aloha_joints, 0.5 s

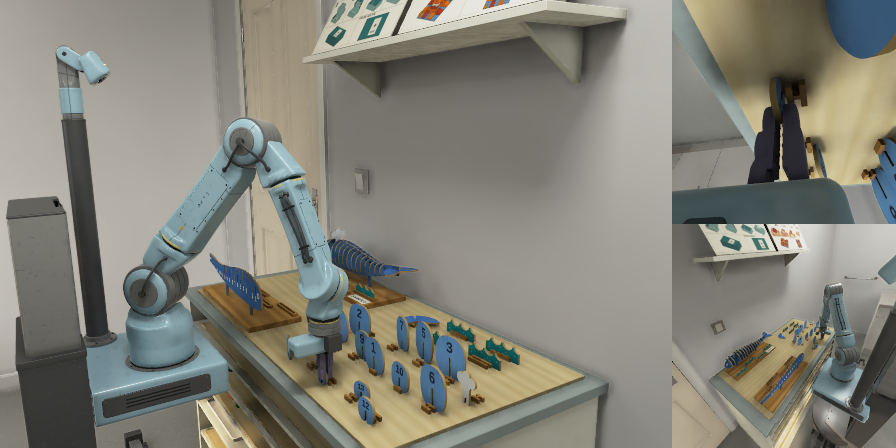R joints 40 33 -12 125 8 27 18, 326 -315 840, -1 -1 -100, 100 2 -1, 4. Torso joints 483. Base. Camera -175 -1259 1362, 48 85 -19, 87 -50 -2
[0.703, 0.575, -0.203, 2.176, 0.132, 0.471, 0.323, 0.06, 0.483, 0.000, 0.000, 0.000]

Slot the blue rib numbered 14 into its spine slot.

[0.654, 0.462, -0.256, 2.157, 0.040, 0.624, 0.313, 0.00, 0.483, 0.000, 0.000, 0.000]
